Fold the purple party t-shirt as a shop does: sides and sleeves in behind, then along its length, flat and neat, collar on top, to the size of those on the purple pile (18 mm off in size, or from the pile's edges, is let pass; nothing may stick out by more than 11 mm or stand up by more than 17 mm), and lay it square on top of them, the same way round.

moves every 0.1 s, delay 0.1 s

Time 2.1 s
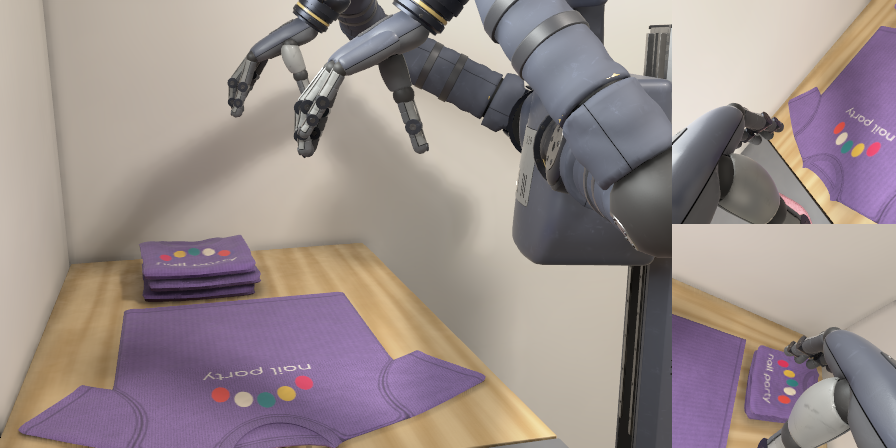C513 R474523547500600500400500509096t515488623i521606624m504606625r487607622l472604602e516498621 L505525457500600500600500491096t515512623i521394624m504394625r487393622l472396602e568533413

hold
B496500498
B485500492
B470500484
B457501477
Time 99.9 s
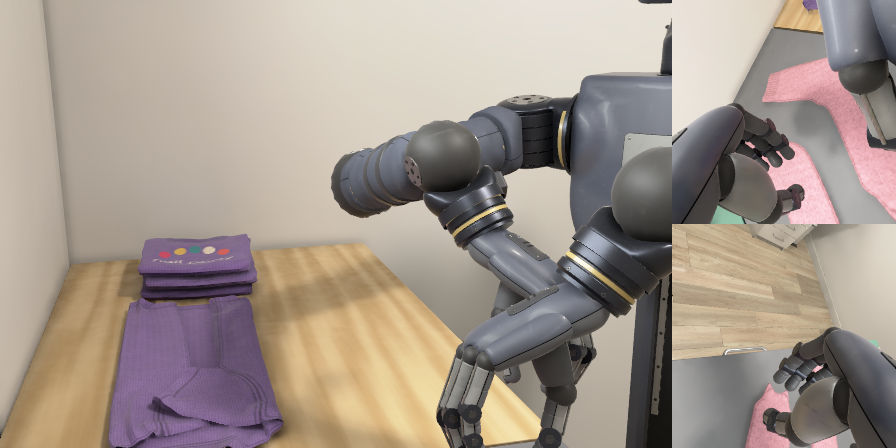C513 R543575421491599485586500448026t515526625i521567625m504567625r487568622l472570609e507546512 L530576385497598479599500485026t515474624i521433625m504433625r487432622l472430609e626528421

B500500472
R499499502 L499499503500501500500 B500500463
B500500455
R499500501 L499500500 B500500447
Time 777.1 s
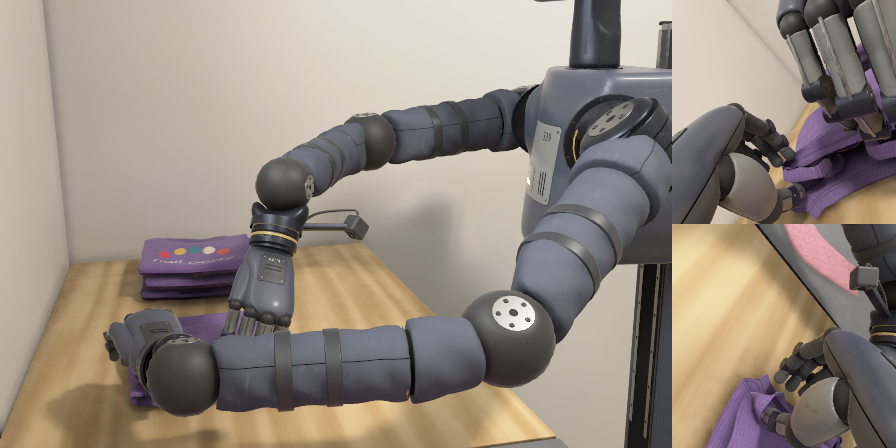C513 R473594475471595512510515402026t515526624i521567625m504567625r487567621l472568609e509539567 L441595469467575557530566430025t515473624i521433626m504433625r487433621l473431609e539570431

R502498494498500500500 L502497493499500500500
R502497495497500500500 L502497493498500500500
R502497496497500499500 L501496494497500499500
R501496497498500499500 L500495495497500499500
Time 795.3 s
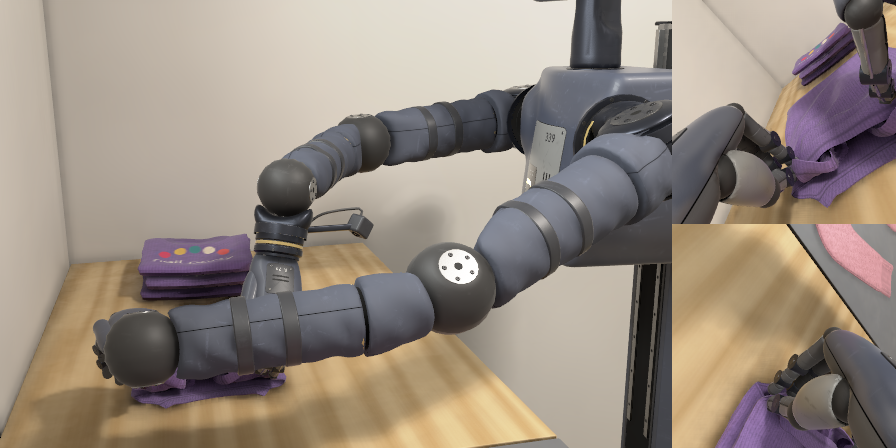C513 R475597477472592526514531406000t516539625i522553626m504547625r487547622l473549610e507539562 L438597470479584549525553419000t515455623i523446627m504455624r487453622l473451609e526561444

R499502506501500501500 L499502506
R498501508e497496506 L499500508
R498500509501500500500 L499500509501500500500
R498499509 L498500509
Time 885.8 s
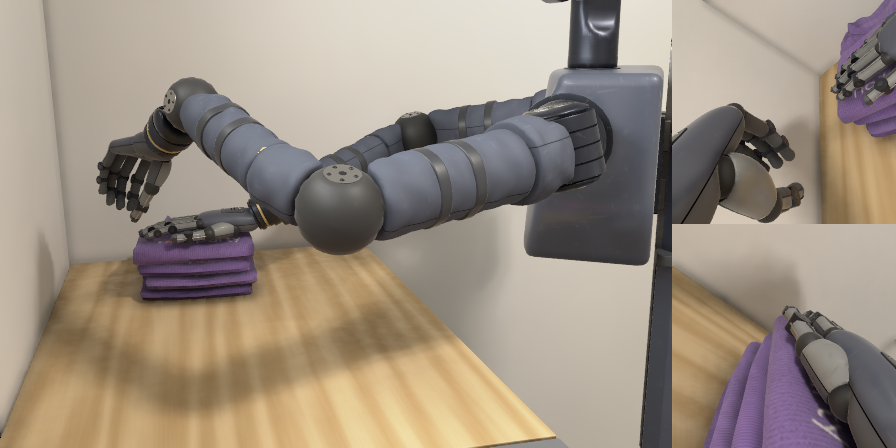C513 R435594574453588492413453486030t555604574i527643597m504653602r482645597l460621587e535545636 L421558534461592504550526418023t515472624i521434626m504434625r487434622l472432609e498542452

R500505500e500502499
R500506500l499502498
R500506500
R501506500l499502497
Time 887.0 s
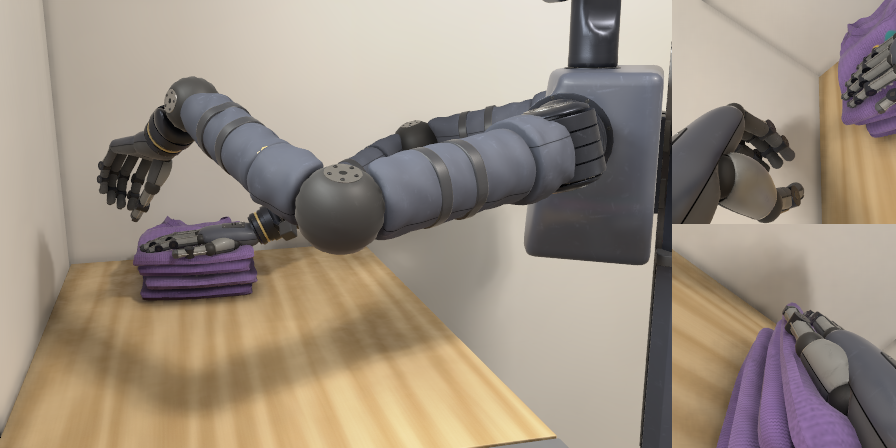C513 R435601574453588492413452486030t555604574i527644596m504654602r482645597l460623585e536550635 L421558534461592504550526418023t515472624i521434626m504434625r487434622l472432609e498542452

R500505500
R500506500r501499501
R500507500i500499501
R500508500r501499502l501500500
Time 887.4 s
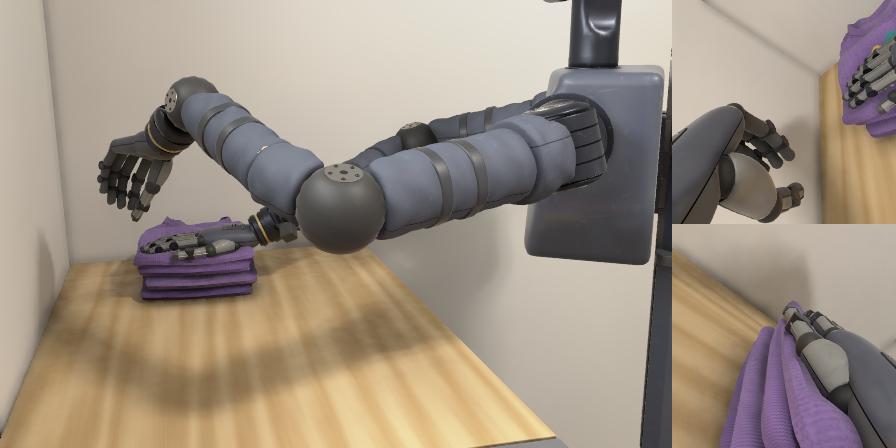C513 R435601574453588492413452486030t555604574i527644596m504654601r482646596l460623585e536551635 L421557534460592504550526418023t515472624i521434626m504434625r487434622l472432609e498542452

R499501500500500500500
R500500500m500499501r500498502
Rr500498502l500499501
Ri500499501r500499500
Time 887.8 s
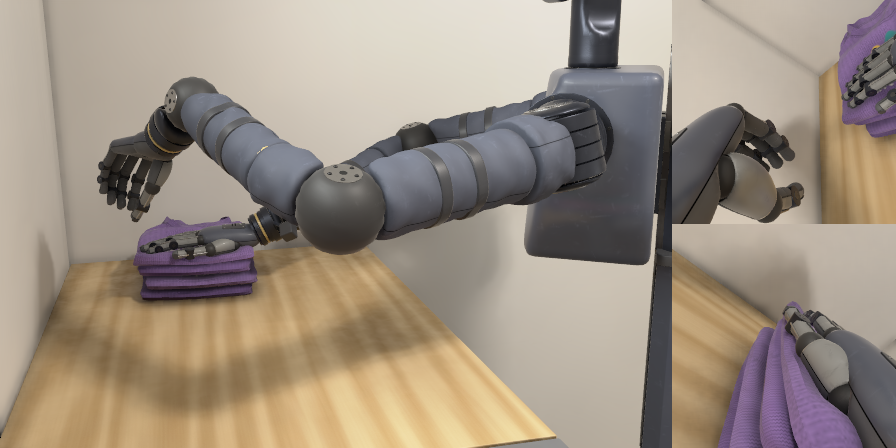C513 R435601574453588492413452486030t555604574i527644596m504653602r483645598l461623585e536550635 L421558534461592504550526418023t515472624i521434626m504434625r487434622l472432609e498542452

Rr500499501
Ri500499501
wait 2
R500502500500500499500i500500501
R500503500t499500500
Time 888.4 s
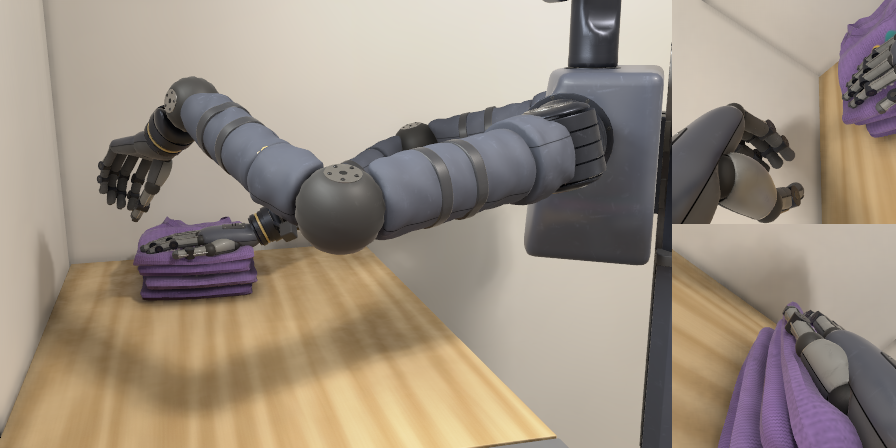C513 R435601574453588492413452486029t555604574i527643597m504653602r483645598l460623585e536551635 L421558534461592504550526418023t515472624i521434626m504434625r487434622l472432609e498542452

R500504500t498501500
R500505500t498501500
R500505500t498501500r499499501
R500506500i501500500
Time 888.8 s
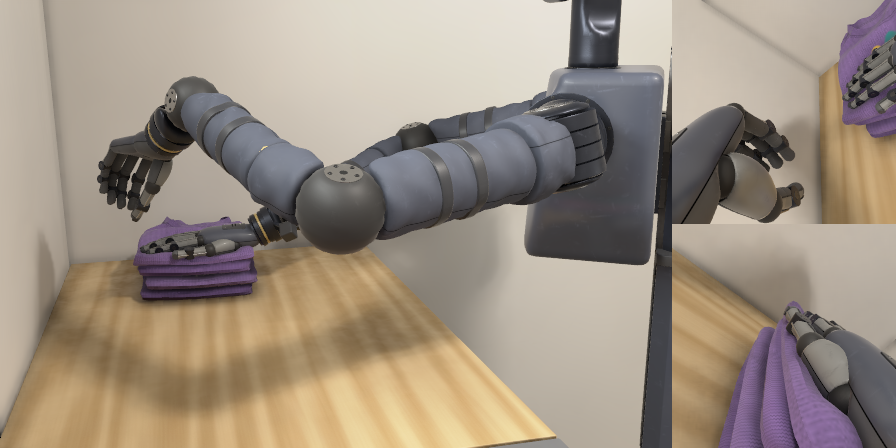C513 R435601574453588492413452486029t554604574i527644597m504653602r483645597l460623585e536551635 L421557534460592504550526418023t515472624i521434626m504434625r487434622l472432609e498542452

Rt498500500r500499501l499499501
R500506501
Rl500499501
Ri500499500
Rt499501500r500498502
R500507500t501500500i500498501
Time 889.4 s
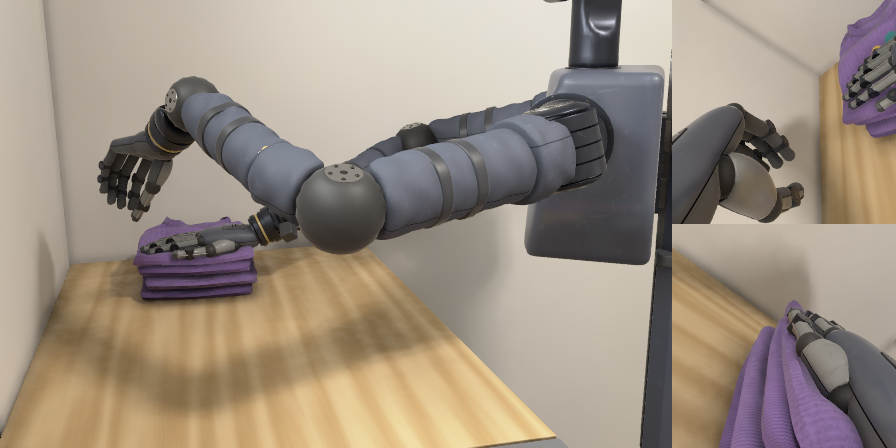C513 R435601574453588492413453486029t551605574i527644596m504654602r482645597l460623585e536551635 L421557534460592504550526418023t515472624i521434626m504434625r487434622l472432609e498542452

Rt500500499
Rt500499500
hold
Rt499501501i500499502
hold
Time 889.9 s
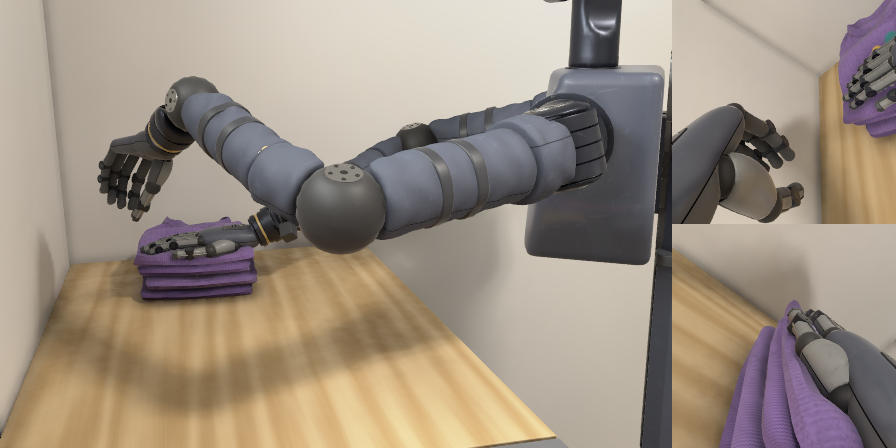C513 R435601574453588492413453486029t550605574i527643596m504654602r482645597l460623585e536551635 L421557534460592504550526418023t515472624i521434626m504434625r487434622l472432609e498542452

Rt501500500
Rt499500500m501499501
hold
Rt502499500r501498502
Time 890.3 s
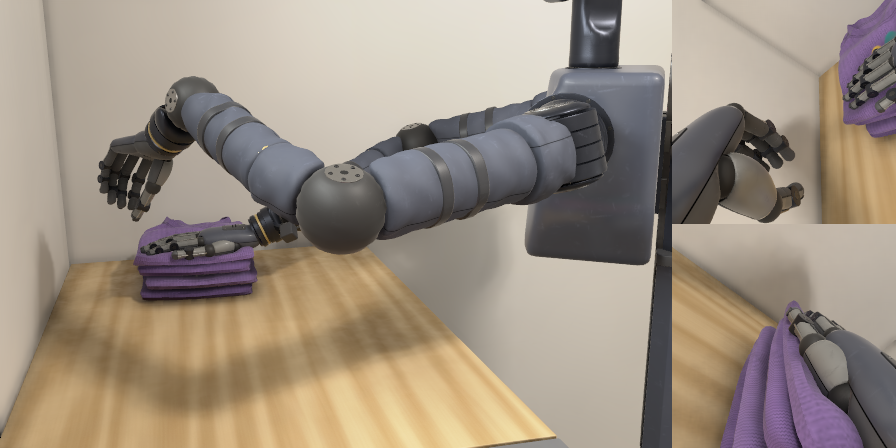C513 R435601574453588492413452486028t551606574i527643597m504653602r482645597l460623585e536551635 L421557534460592504550526418023t515472624i521434626m504434625r487434622l472432609e498542452

Rl501499502
R500506501
R500502501
R500497500m500499502l500499501
R499489501r500499502
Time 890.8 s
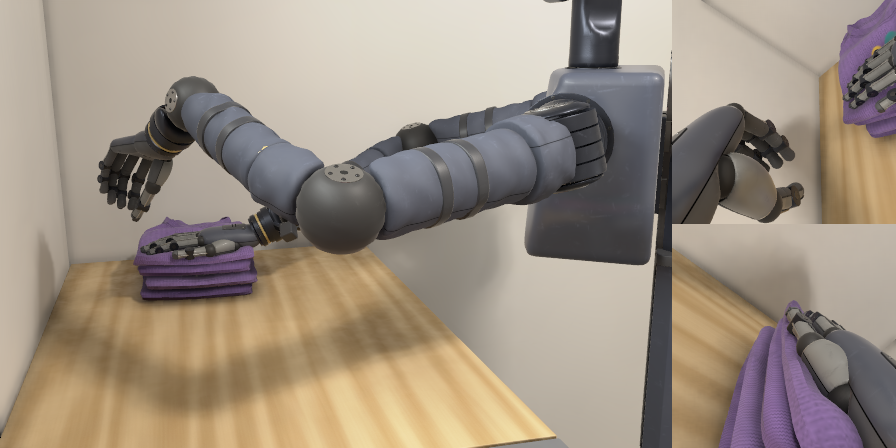C513 R435601574453588492413453486029t553605574i527643597m505653602r483644597l461623586e536551635 L421557534460592504550526418023t515472624i521434626m504434625r487434622l472432609e498542452

R499480502t499500500i499499501m500500501
R499477505501500500500t501500500i499500500m500500499l500501499
R498479510t502500500i500501499m500501498r500501499
R495483520t503499500m500502497e503483510
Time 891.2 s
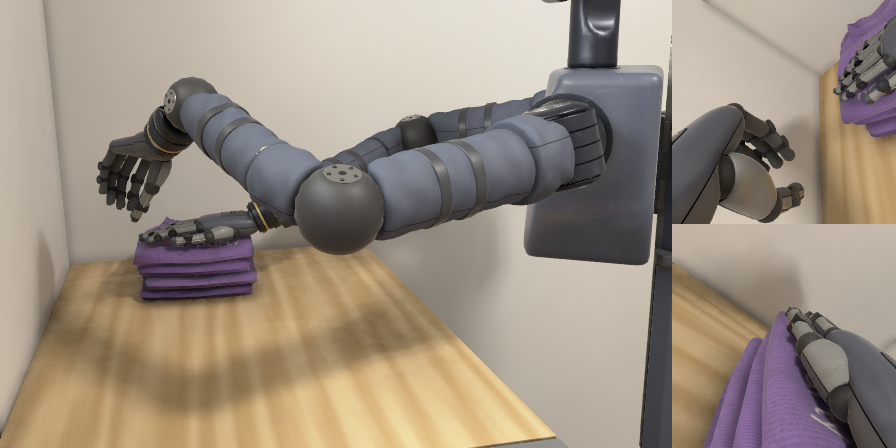C513 R435594575454588493413453486028t553605574i526642598m505653603r483644599l461622586e536546637 L421558534461592504551526418023t515472624i521434626m504434625r487434622l472432609e498542452

R493486529m500503497e506483514
R492492534e505488513
R492497532
R493499529m500501498
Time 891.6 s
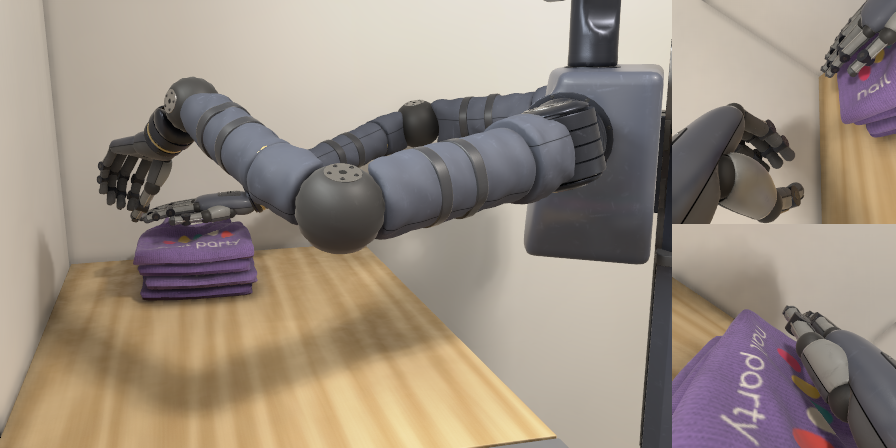C513 R432589586454588493413453486030t555604574i527643597m505654602r483645598l461623585e537540642 L421558534461592504550526418023t515472624i521434626m504434625r487434622l472432609e498542452

R494500524
R496500519m500499500
R497499513
R498500507
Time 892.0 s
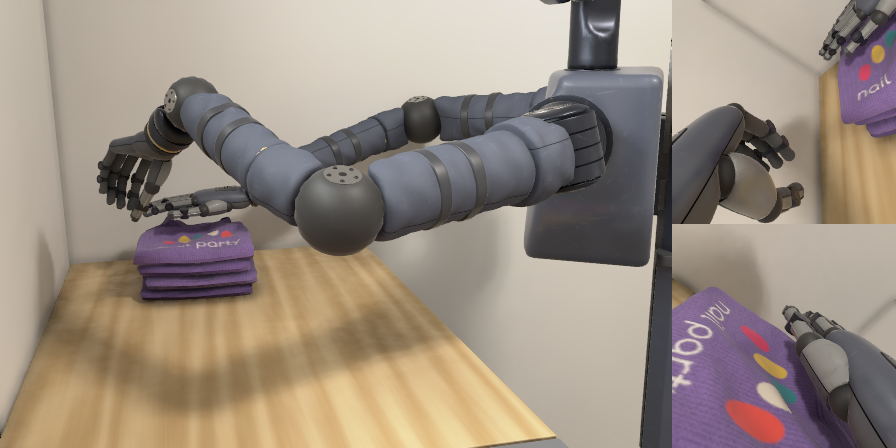C513 R429588596454588493413453486030t556604574i527643597m505654601r483645598l461623585e539538645 L421558534461592504550526418023t515472624i521434626m504434625r487434622l472432609e498542452

hold
hold
hold
R500509496500501500500
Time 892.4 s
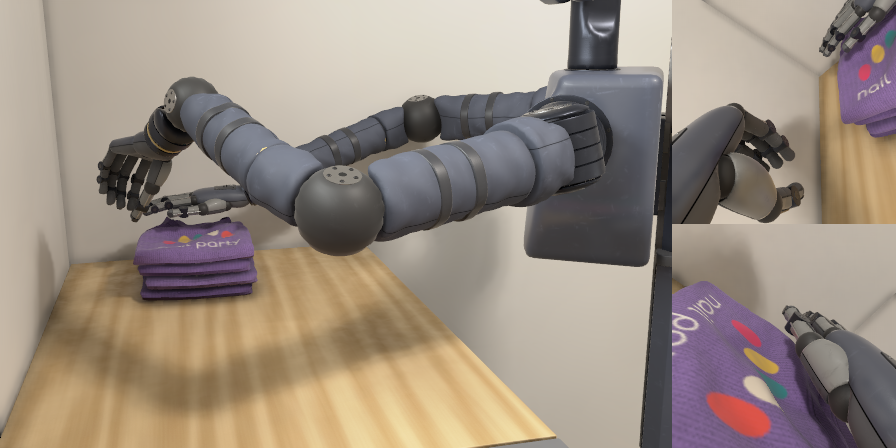C513 R429588598454588493413453486029t556604574i527643597m505653602r483645598l461623585e539538645 L421558534461592504550526418023t515472624i521434626m504434625r487434622l472432609e498542452

R500518493
R499523491499502500500
R498521491
R500513494
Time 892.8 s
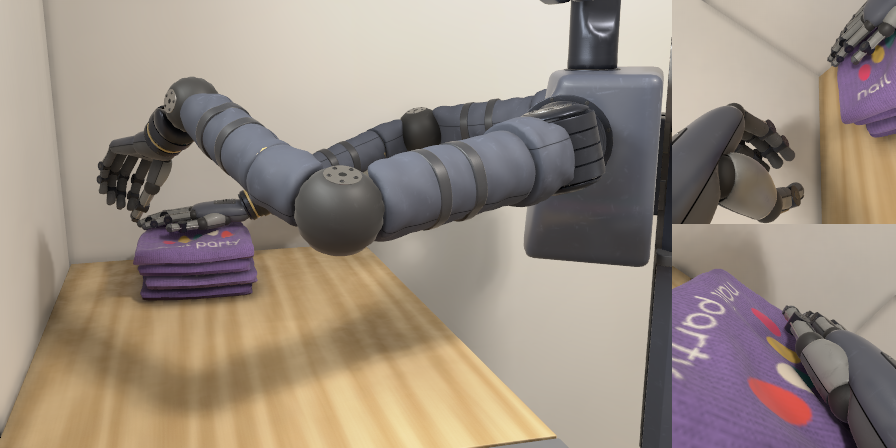C513 R428596595454588493412453488029t556604574i527643597m505653602r483645598l461623585e539544643 L421558534461592504551526418023t515472624i521434626m504434625r487434622l472432609e498542452

R500504499
hold
hold
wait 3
R501502500
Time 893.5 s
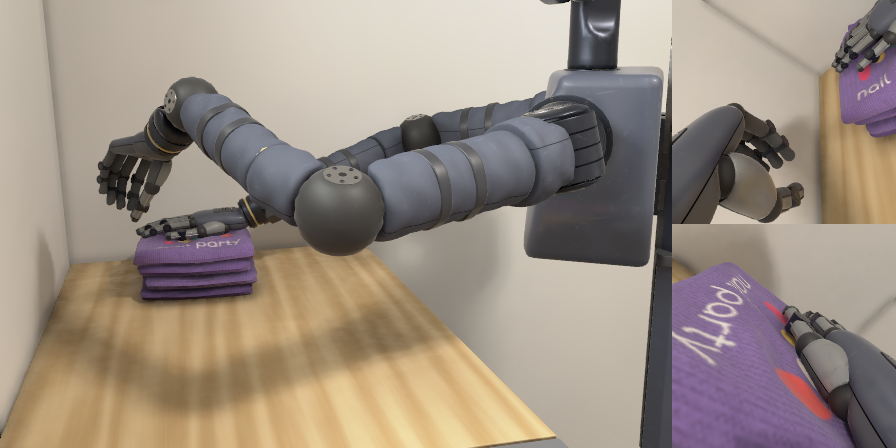C513 R428598594453588493413453488029t556604574i527643597m505653602r483645598l461623585e538547642 L421558534461592504550526418023t515472624i521434626m504434625r487434622l472432609e498542452

R500504500
R500506500
R500505499
R500505500
